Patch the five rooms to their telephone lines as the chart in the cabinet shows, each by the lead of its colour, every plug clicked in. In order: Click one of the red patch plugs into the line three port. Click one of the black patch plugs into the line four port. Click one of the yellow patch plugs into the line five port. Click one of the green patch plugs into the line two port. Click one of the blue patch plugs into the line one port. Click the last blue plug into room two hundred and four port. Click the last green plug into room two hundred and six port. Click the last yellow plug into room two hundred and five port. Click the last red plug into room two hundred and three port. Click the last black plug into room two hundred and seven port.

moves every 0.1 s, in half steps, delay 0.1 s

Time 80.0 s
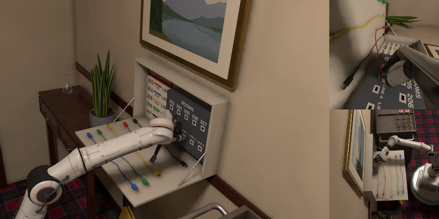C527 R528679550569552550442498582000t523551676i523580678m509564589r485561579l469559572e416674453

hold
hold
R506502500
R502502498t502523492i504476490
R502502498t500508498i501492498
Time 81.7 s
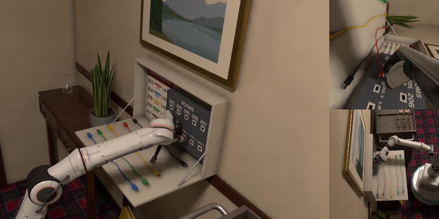C527 R528679550569552550443498582013t522543676i521591678m509562602r486556589l469556582e415673452

R456468469500500502500l501500501
R453468464500506502500m500500502
R459476465500512502500t500498500
R468490471498520502500
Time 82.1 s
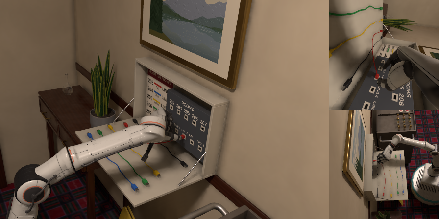C527 R520673543570552549444498583024t522535676i522598678m509562605r486557594l470556584e406670448

R482504477498528502500
R489512481498534500500
R493516481498538500500
R495516484498538500500
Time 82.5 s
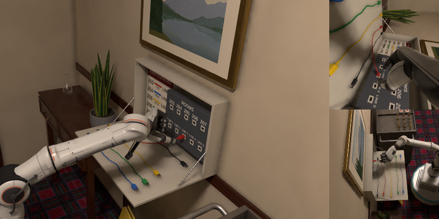C527 R516674538578553534462498592025t521534676i522599678m509562605r486557594l470556584e393667443

R497516484500536500500
R501516488500536500500
R509516493498538500500
R518516499498538498500
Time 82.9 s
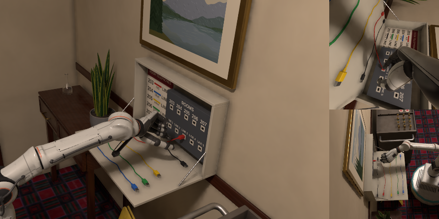C527 R516679533584554507493499600025t521534676i522599678m509562605r486557594l470556584e386667439

R524516502498536498500
R528516504498536500500
R530516506500536500500
R530518506500536498500
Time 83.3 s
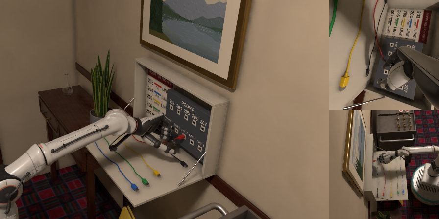C527 R521682532583554486517500599025t521534676i522599678m509562605r486557594l470556584e389667442

R530522504498532498500
R526530504498524498500
R522540504498518498500i499501501
R520544504i499503501
